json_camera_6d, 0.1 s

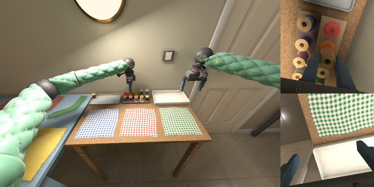R 334 -28 618, 0 81 58, -100 2 -3, 110. L -83 -46 804, 0 81 58, -3 -58 81, 29. Base. Camera 532, 0 -81 -58
{"right": {"position": [0.334, -0.028, 0.618], "rotation": [0.039, 0.581, -0.813, -0.999, 0.024, -0.032], "gripper": 0.110}, "left": {"position": [-0.083, -0.046, 0.804], "rotation": [-0.999, 0.024, -0.025, -0.034, -0.583, 0.812], "gripper": 0.029}, "base": [0.000, 0.000, 0.000]}

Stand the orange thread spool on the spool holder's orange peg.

{"right": {"position": [0.334, -0.028, 0.618], "rotation": [0.039, 0.580, -0.814, -0.999, 0.023, -0.032], "gripper": 0.110}, "left": {"position": [-0.083, -0.041, 0.808], "rotation": [-0.999, 0.023, -0.025, -0.034, -0.582, 0.813], "gripper": 0.022}, "base": [0.000, 0.000, 0.000]}
